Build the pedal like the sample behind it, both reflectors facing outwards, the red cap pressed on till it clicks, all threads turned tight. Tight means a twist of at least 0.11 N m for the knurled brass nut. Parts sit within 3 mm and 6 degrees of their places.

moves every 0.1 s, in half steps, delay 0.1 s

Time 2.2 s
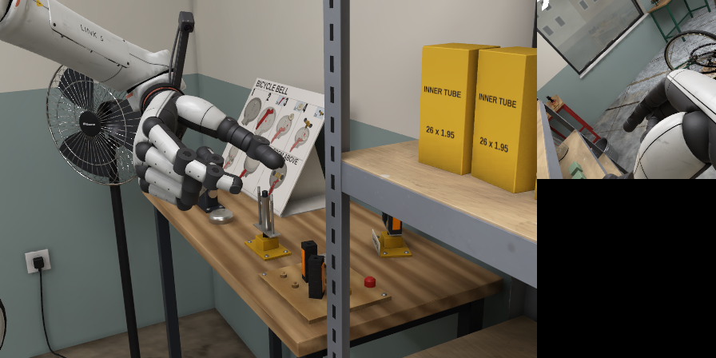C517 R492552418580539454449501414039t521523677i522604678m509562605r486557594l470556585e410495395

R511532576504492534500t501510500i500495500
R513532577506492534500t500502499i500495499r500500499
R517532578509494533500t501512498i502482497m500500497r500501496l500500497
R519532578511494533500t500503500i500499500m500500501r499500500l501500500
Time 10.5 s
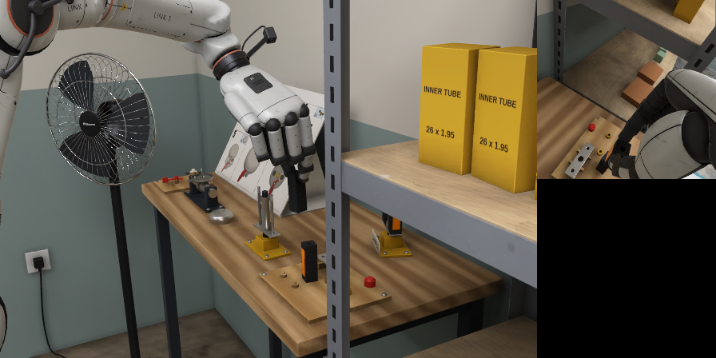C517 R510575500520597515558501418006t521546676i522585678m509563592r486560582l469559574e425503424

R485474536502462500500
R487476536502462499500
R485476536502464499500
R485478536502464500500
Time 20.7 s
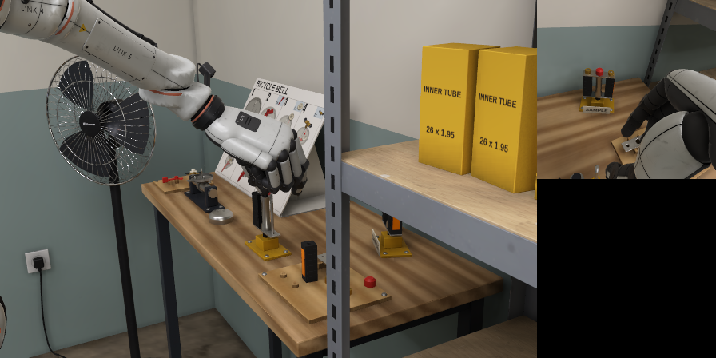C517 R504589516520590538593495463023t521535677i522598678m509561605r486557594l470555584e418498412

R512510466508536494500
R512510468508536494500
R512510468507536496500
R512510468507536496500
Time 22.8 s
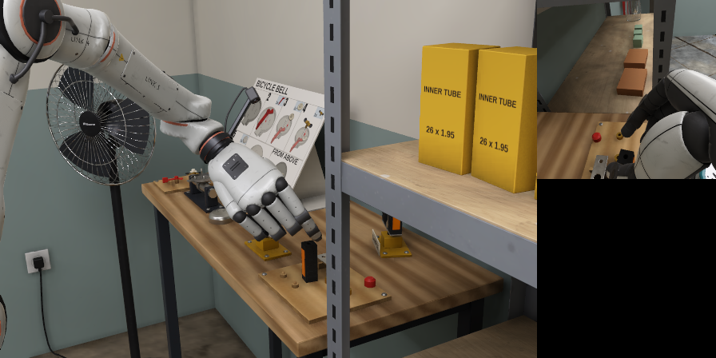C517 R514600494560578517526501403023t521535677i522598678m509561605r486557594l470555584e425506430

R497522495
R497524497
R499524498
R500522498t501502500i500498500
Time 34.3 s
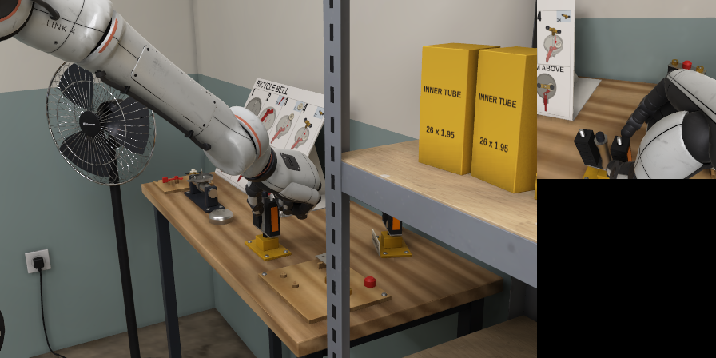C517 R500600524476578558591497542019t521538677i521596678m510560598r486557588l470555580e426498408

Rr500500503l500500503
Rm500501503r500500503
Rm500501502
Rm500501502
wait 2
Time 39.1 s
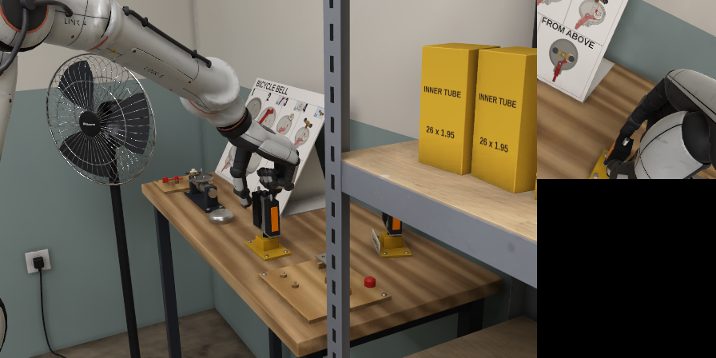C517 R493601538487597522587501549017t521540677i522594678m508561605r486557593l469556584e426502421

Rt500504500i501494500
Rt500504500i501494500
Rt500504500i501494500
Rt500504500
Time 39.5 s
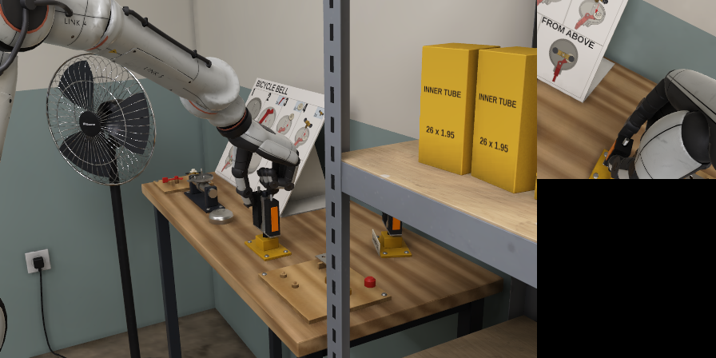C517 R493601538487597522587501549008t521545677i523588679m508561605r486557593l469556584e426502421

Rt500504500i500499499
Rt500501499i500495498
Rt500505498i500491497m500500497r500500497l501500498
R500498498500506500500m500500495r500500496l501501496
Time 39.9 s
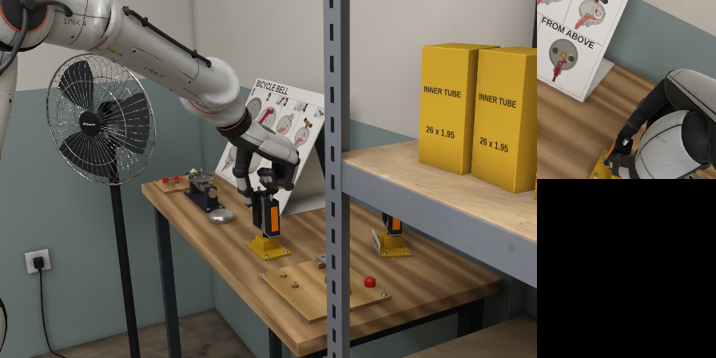C517 R493601538487597522587501549006t522547677i523587678m508562605r486557593l469556584e426502421

R499498498500512500500m501500495r500500496
R499496498500510500500m501500495r500500496l501501496
R499496496500506500500m501500496r500500496l501501497
Rm500500496r500501496l500501497
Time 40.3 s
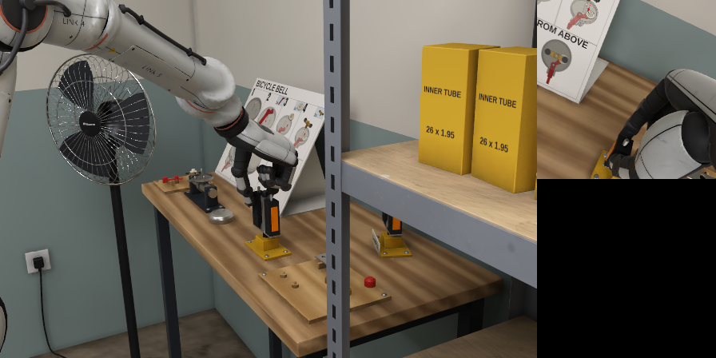C517 R493600538488597523590501543006t521547676i523585678m509562599r486557588l470557579e425502421

R499498498m500500496r499501496l500501497
hold
Rt500502499i500497499m500500499r500500499l500500499
Rt500499500i500501500m500500502r501500502l501499502
hold
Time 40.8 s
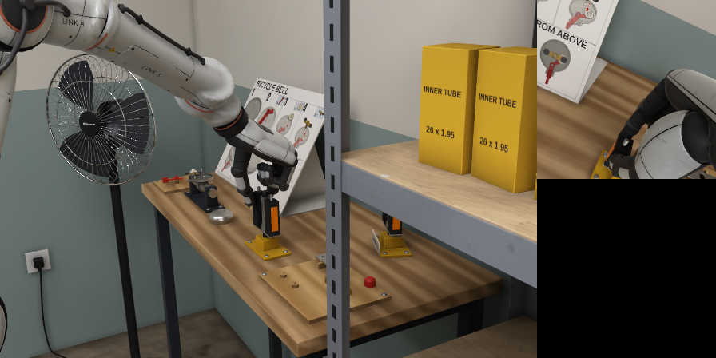C517 R493601538488597523590501543006t521546676i523586678m509562595r486558584l469558576e425502421

Rt500498500i500501500m500500502r500500502
Rt500498500i500502500
Rt500496500i499503500
Rt500493500i499508499m500500503r500500503l500500502
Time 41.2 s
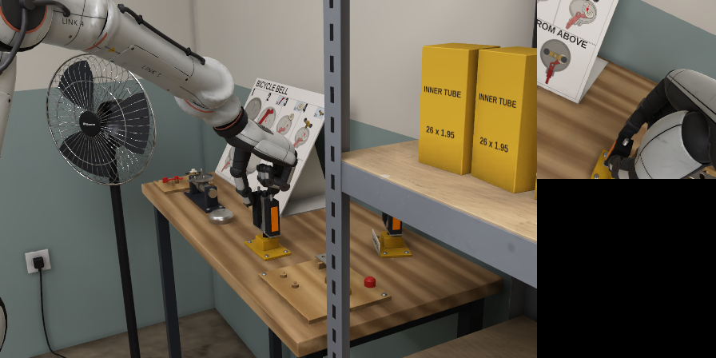C517 R493600538488597523590501543010t521544676i523588678m509562597r487558586l470557578e425502421

Ri499507500m500499505r499500503l500499502
Rm500499505l500499502
Rm499500503r499500503l500500502
Rm499500503r500500503l500500502
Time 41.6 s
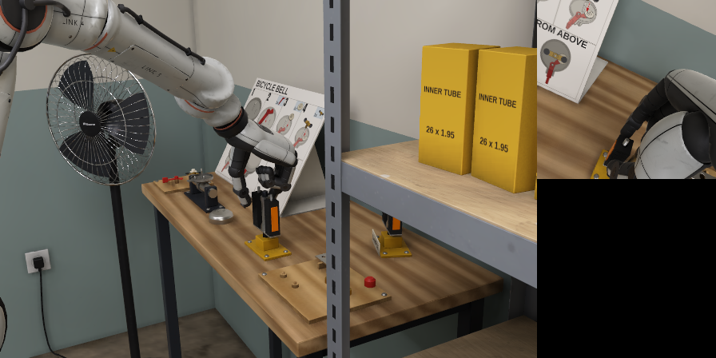C517 R493601538488597523590501543019t521538676i522596678m509561602r486557589l470556580e425502421

Rr500500503l500500502
Rm500500502r500500503l500500502
Rl501500502
Rm500501501
R500492498l501499501
R500482498
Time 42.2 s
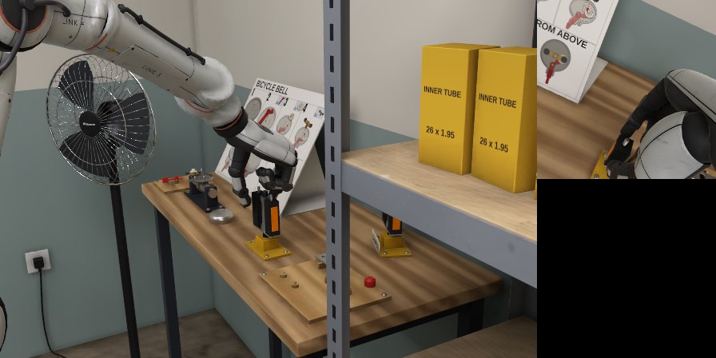C517 R493601538488597523590501543020t521538676i522596678m509561605r486557594l470556584e425502421

R499468496500502498500
R499456494502506499500t500498501i499501500
R502448492504512499500t500493501i499506500
R505446489504520499500t500488501i499512500
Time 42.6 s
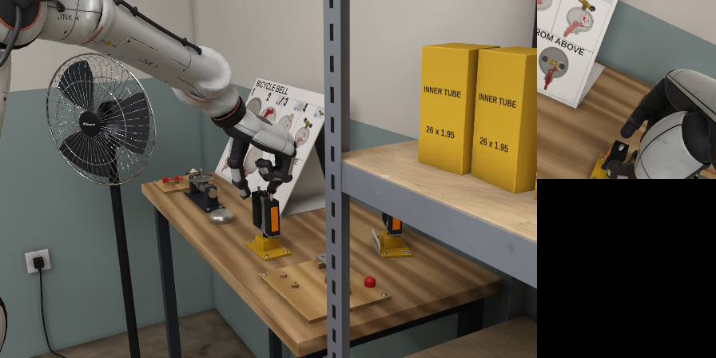C517 R493593538490596525592499540022t521536677i522597678m509562605r486557594l470555584e423500418

R508452481507526497500t501484500i500516500
R516458475509530498500t500482500i500517500
R522470466509534496500t500482499i500517499
R528480461509534496500t500485500i500514500
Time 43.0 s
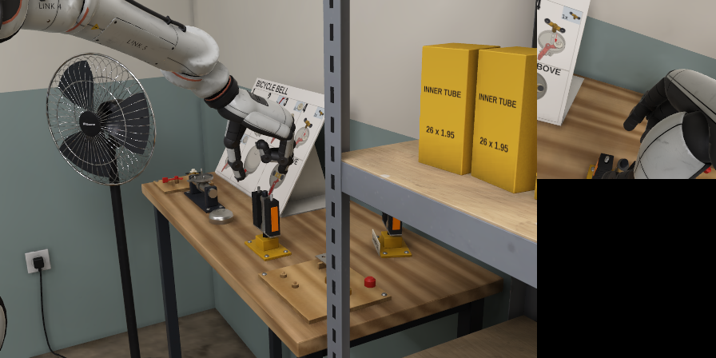C517 R496584535496595531597497523046t521520677i521614678m509562605r486557594l470555584e421499415

R530492458509534496500
R531500456507534496500t500496500
R531510456507534496500
R530516458507532496500
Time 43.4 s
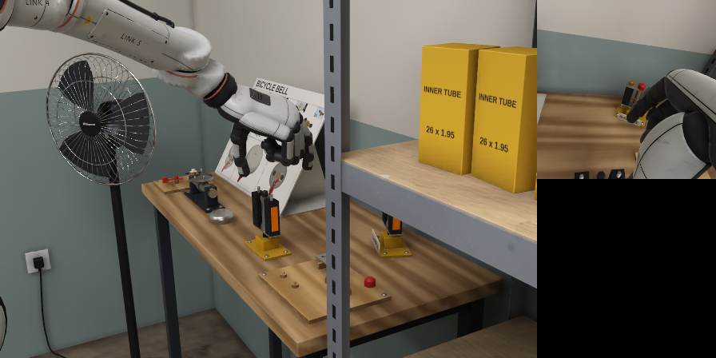C517 R503582527507593537600493497068t521505677i521628678m509562605r486557594l470555584e419498411

R530522458509534498500
R528524459509534496500
R528528461507534496500
R525530465507534496500
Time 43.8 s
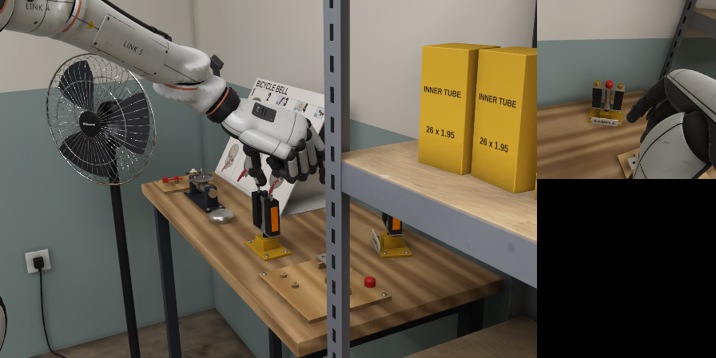C517 R511586517521589541594492468068t521506677i521628678m509562605r486557594l470555584e419498412

R525534465507534496500
R524536467509534496500
R522538468509532498500
R521542470507534497500
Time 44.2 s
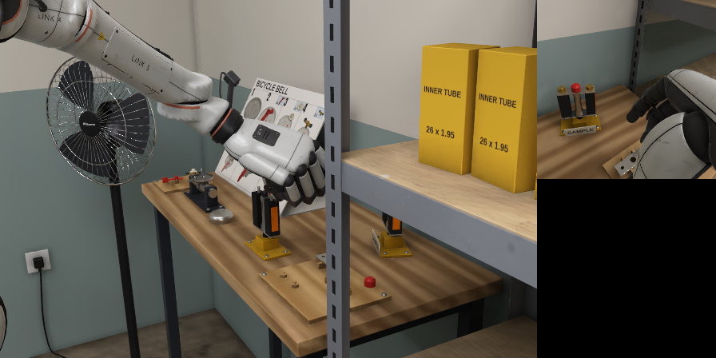C517 R517594510533585540583493445068t521506677i521628678m509562605r486557594l470555584e422500417

R519542474507534496500
R518544477509534496500
R515546479509534496500
R512550482509534496500
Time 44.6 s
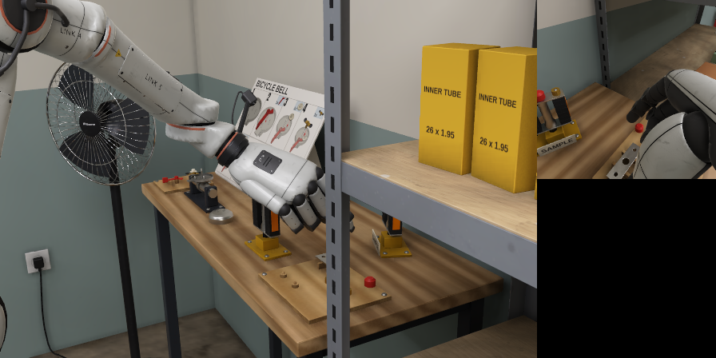C517 R521602505544582536569495427068t521505677i521628678m509562605r486557594l470555584e425503424

R507548487507532496500
R504544491507528497500
R502536492507522497500
R501524494504514499500
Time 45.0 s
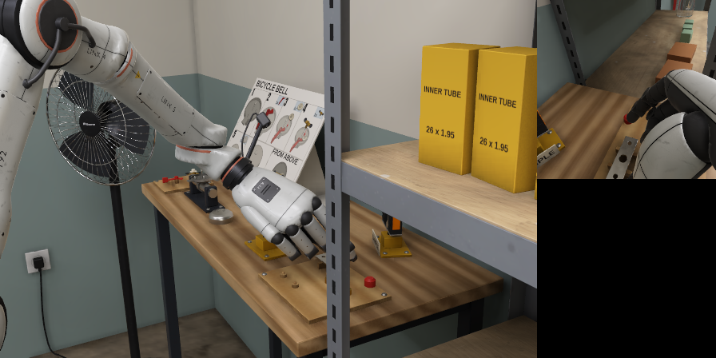C517 R524613502554579529549499413068t521505677i521628678m509562605r486557594l470555584e430509433

R501510496502508500500
R500502498500502500500
hold
hold
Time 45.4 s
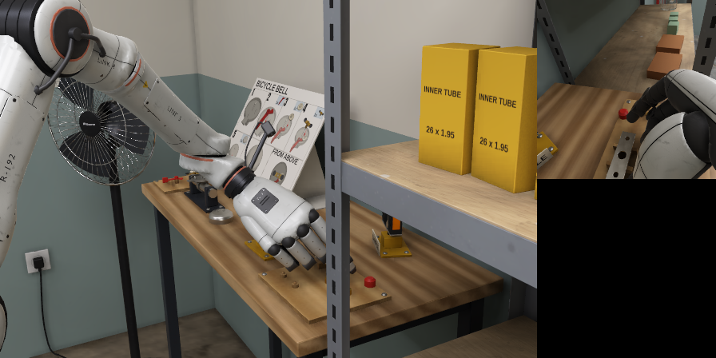C517 R525616501557578527542500409068t521505677i521628678m509562605r486557594l470555584e431511437

R499500498
R499504498
R500508498
R500512498500500502500
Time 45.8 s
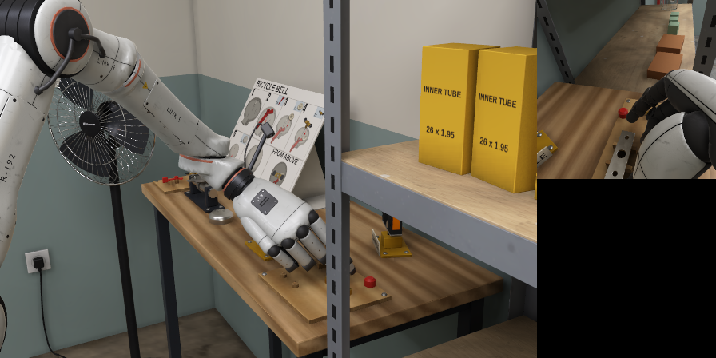C517 R524617501557578527543500410068t521505677i521628678m509562605r486557594l470555584e431511437

R500512500
R498510500t500502500i500499500
R499508498t500503500
R500504498t500507500i500495500m500500497r500500497l500500498
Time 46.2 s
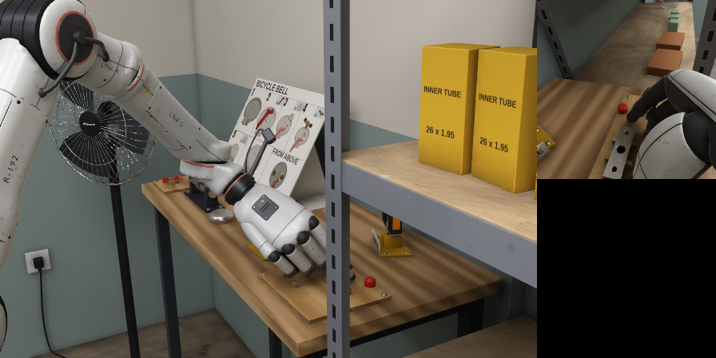C517 R524620501556578526543500410066t521507677i521627678m509562605r486557594l470555584e432512438

R500502498t501500500i500502500m500500501r500499500l500500501
Rt500503500i500498500m500499500r500500499l501500500
Rm500500502r500500501l501500501
Rt500504500
Rt500504500i500497500r500500501
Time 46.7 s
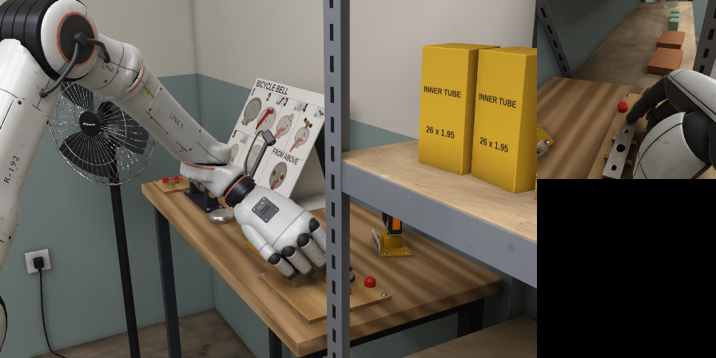C517 R524621501556579526543500410061t521511677i521624678m509562605r486557593l470555584e432513439

Rt500504500i500497500
Rt500504500i500497500
Rt500504500i500497500
Rt500504500i500497500
Rt500499500i500496500
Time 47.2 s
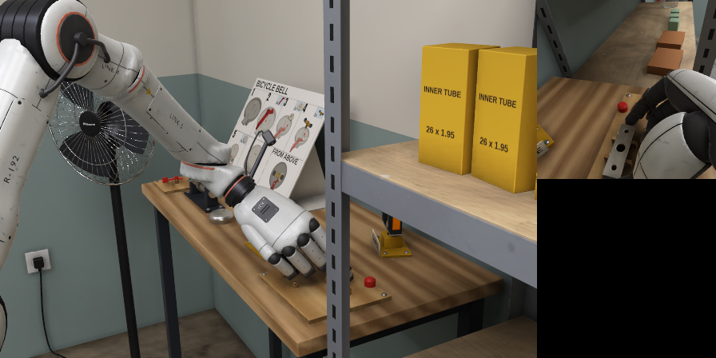C517 R524621501556579526543500410054t521516677i521621678m509562606r486557594l470555584e432513438

hold
Ri500496500
Ri500496500
Ri500496500
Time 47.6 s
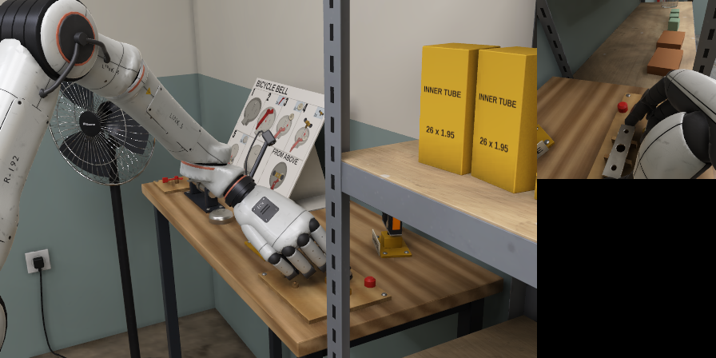C517 R524620501556579526543500410053t521515677i522617678m509562606r486557594l470555584e432513438

Rt500503500i500499500m500500499
Rt500508500i500496500m500500496r500501497l500501498
Rt500510499i500493499m500499495r500500496l501500496
Rm500500495r500500496l501501496
Rt501510499i501491499m500500495r500500496l501501496
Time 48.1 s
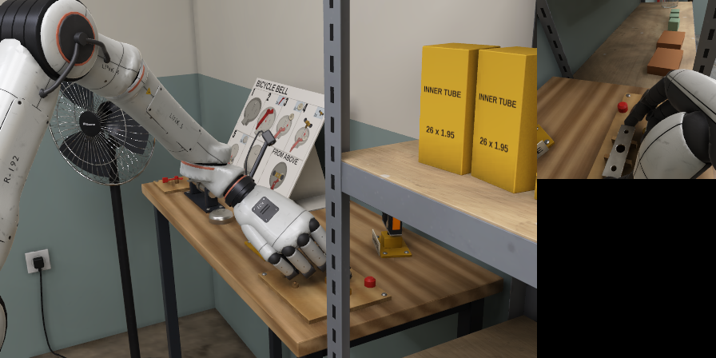C517 R524620502556579526543500410051t521516677i521616678m509562602r486557591l470556582e432513439

Rm500500496r500500496l501501496
Rm500500496r500501496l500501497
R500496498t500510500m500500496r500501496l500500497
R500486498m501500496r499501496l500501497
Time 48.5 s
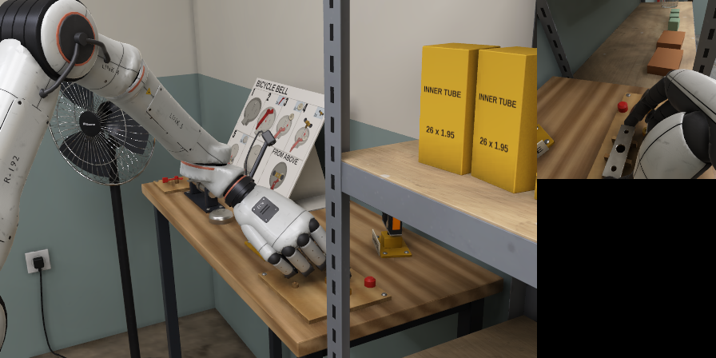C517 R524621502556579526543500410051t522516676i522615678m509562597r486557586l470557577e432513439

R498470500m501500496r499501496l500501497
R493448504m500501496r499501497l500501497
R487428511
R479414520m500502498r500502498l500501498
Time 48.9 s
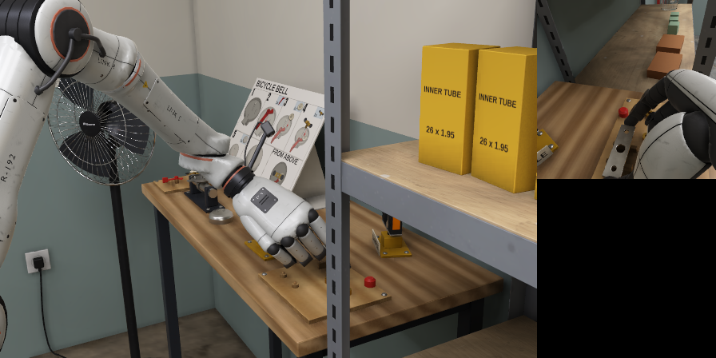C517 R524614502556579527543500410050t521517677i522615678m509562591r486558582l469558574e431511436

R470408530
R460410540
R454420547
R448428556500500498500
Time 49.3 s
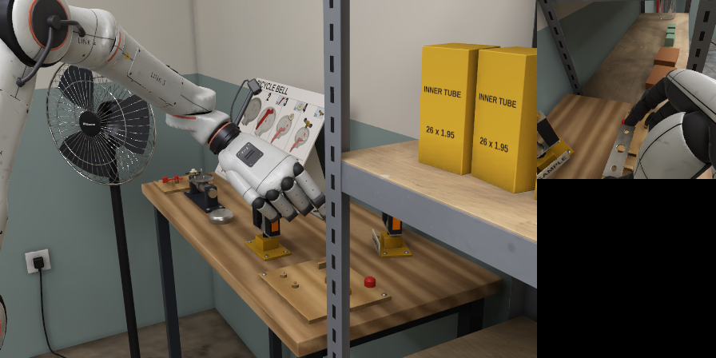C517 R517595509556579526543500410051t521517677i522615678m509564589r486560580l469559572e426507433

R441440560
R436464561
R436488563
R446516555
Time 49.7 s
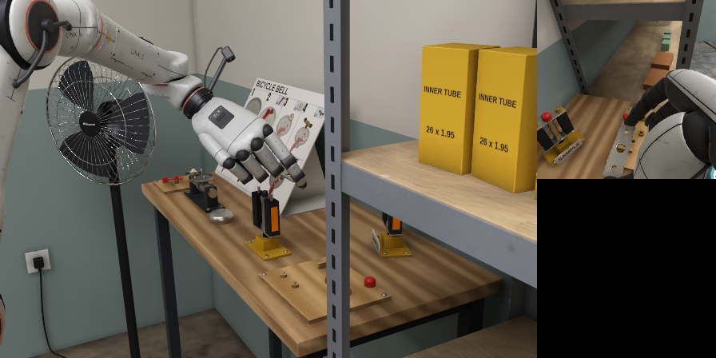C517 R505583521556579526542500409051t521517677i522615678m509564589r486560580l469559572e422509437

R460538540
R477540521
R488532507
R496514499
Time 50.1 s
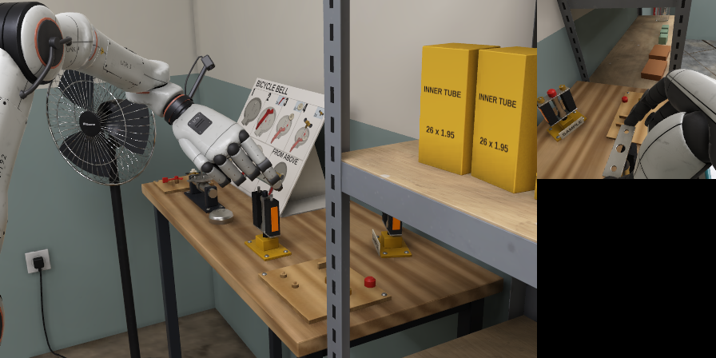C517 R495589531557578526542499409051t521517677i522615678m509564589r486560580l469559572e420515445

R499504498
hold
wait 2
R500500498t502509500i500492500r500501499
R500502498
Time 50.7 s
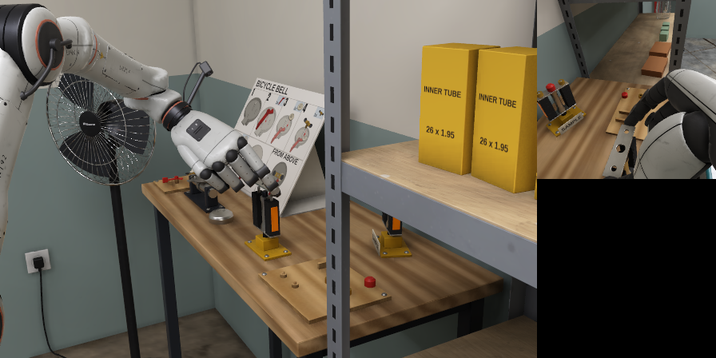C517 R495591531556578526543500410051t521517677i522615678m509564589r486560580l469559572e420515446

R500504498502500499500
R500506498
R500506498
R501508496
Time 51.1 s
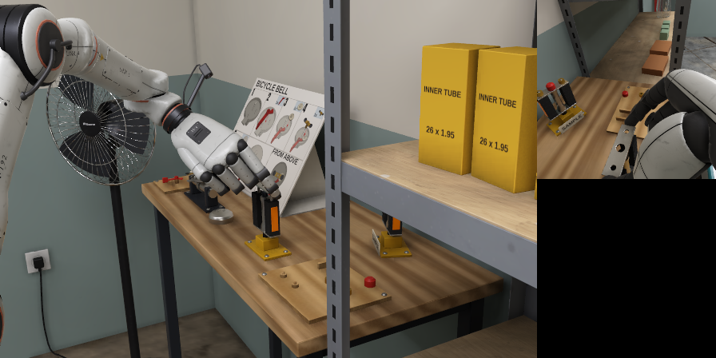C517 R495592532557578527543500410051t522517677i521616678m509564589r486561579l469559572e420515446

R499508496
R499508496t500509499
R500506498
R500506498
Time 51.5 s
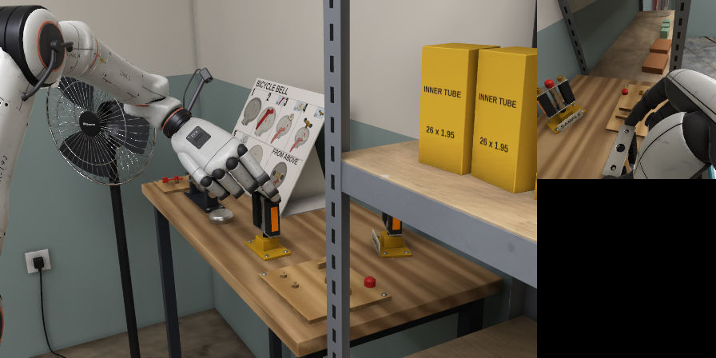C517 R495595531557578527543500410051t522517677i521616678m509564589r486561579l469559572e420515446

R500506498
R500506498
R500504498
R501502496
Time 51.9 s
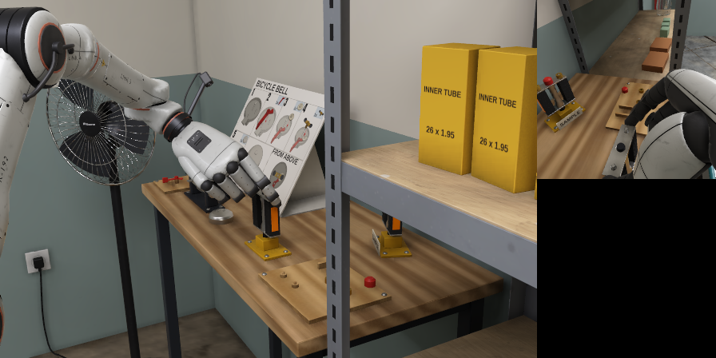C517 R495596532557578527543500410051t522517677i521616678m509564589r486561579l469559572e420516447

hold
hold
Rt499508499i501491499
hold
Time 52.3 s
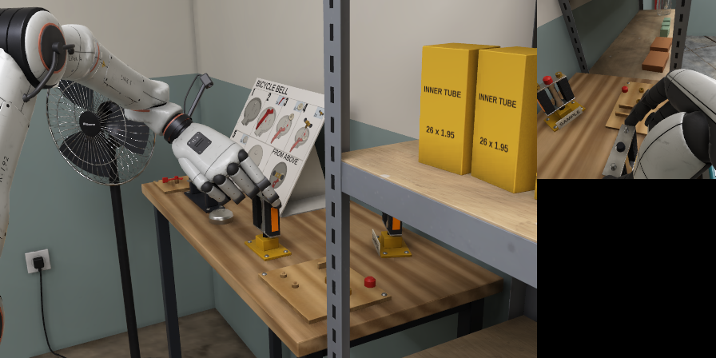C517 R495597532557578527543500410051t522517677i521616678m509564589r486561579l469559572e420516447

hold
Rt500504501i500497501
R499498498t501497502i500509502m500499504r499500502l500500501
Rt500481502i500525501m500498510r500498506l500500503
Rt500473499i500529498m499499510r500497510l501498504
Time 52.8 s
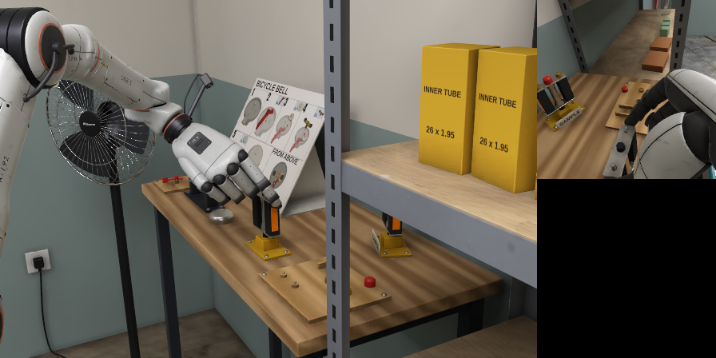C517 R495597532557578527543500410053t521516677i521618679m509564590r486561579l469559572e420516447

Rt501479498i501517497m499500509r500497511l501498506
Rt500485497i500509498m500500507l501497509
Ri500506498r500499504l501498507
Rr500500502l501498504
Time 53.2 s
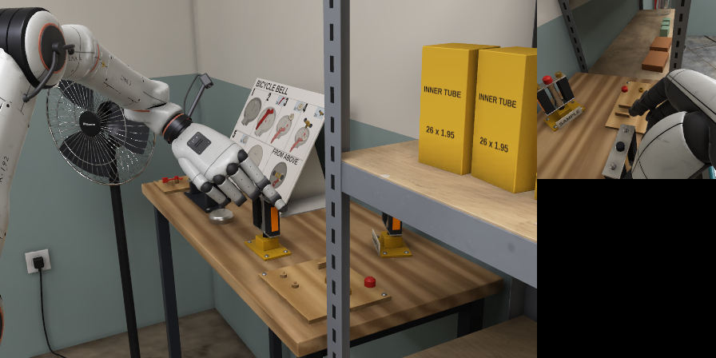C517 R495597532557578527543500410092t522489676i522643678m509562603r486557592l469557579e420516447

Rl501500502
hold
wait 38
R501488496t500506502i500494502
R503474495498498501500t500511501i500487502
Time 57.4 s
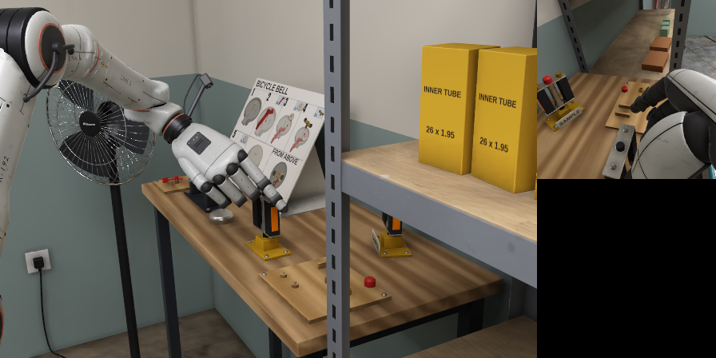C517 R495597532557578527543500410100t521484675i522649676m509562605r486557594l470556584e420516447

R510456486495494505500t500515501i500483501
R519444474492492508500t500511500i500488500
R533446454489488512500t500510500i500490500
R546456437488484516500t500512500i500488500
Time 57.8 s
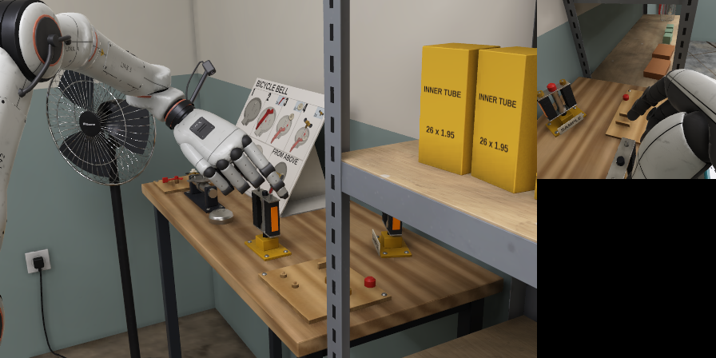C517 R497589529553581526546498411076t521499677i522631678m509562605r486557594l470556584e420513443

R553480422486484517500t500512500i500488500
R555500416484484517500t500511500i500489500
R554518418484484517500t500510500i500488491
R554528418486484517500t500509496i500488486
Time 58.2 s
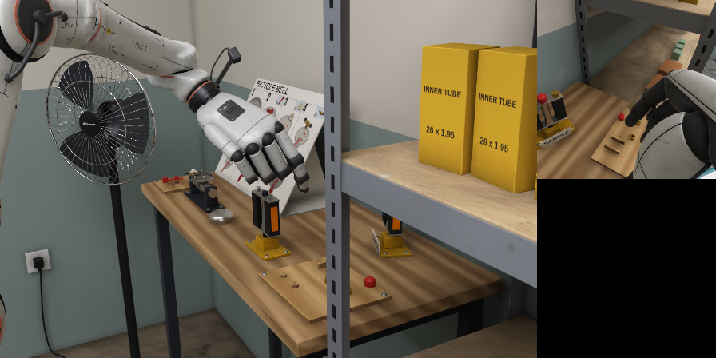C517 R507585513539589523558496418055t521513677i522617678m509562605r486557594l470556584e423505430

R554540418484484517500t500509491i502489480
R551546422484482517500t501510483i502490487
R548554427484482517500t501507485i502490493
R545560432484484515500i501491499
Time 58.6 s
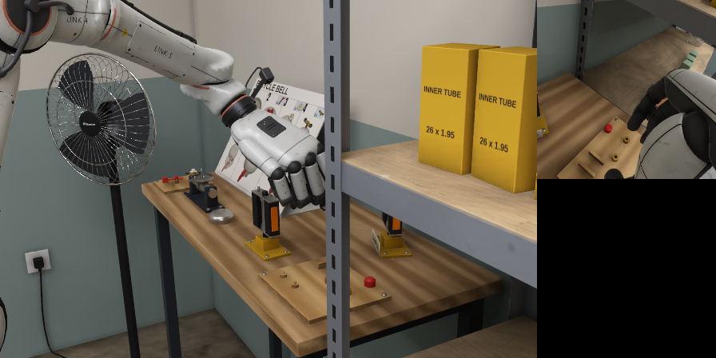C517 R518594496523596516569496428033t522526667i523600658m509562605r486557594l470556584e426502422

R541568440484484515500t501506494
R537572447486484515500t502511496
R530574458486486515500
R521570470487488513500t499497501i500499499
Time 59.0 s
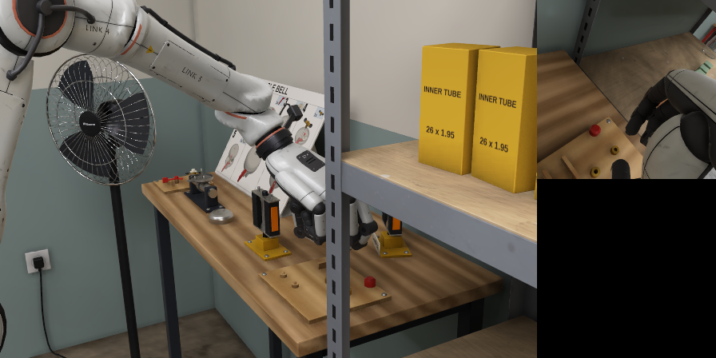C517 R526609482509599507578498438020t523535656i525592657m509562605r486557594l470556584e432503421

R512552482492490508500t499498499i500496499m500500498r500500498l500500499
R504534491495494505500t500502500i500499500m500500501r500500501l500500501
R501514496t501503499r500500501
Rt501505499i500499499m499500500r500500499l500500499
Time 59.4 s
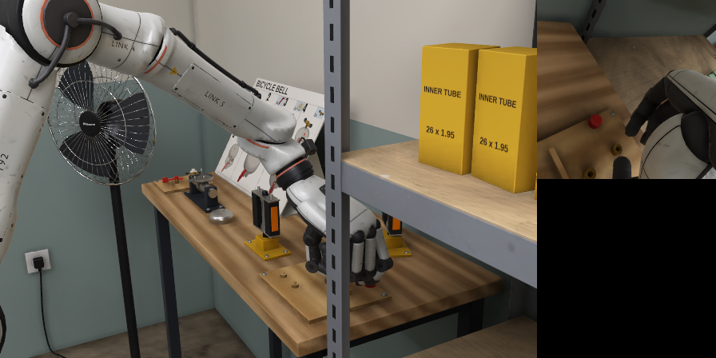C517 R529621477500600500583500444016t523538655i525590656m509562605r486557594l470556584e438507424

R498498500t501503500i500501500m499500500r500500499l501500500
Rr500501500
Rm500500501r500500501l500500501
hold
